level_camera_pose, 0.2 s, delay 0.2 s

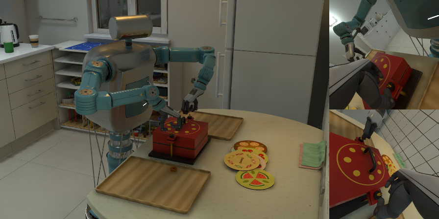R 28 709 1605, -1 100 -7, 98 2 20, 20, tips 16 22 107, 17 72 108, 6 44 75. L 127 710 1836, 0 100 0, 69 0 73, 20, tips 17 -22 106, 17 -72 108, 6 -44 74. Base. Camera 1614, 0 35 94, 100 1 0
R507677651499600493598502520020t500500500i500500500m500500500 L532677709500600500569500573020t500500500i500500500m500500500 B500500500

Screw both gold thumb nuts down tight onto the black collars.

R507677651499600493598502520021 L532677709500600500569500573089t500534517i506469517m500447552
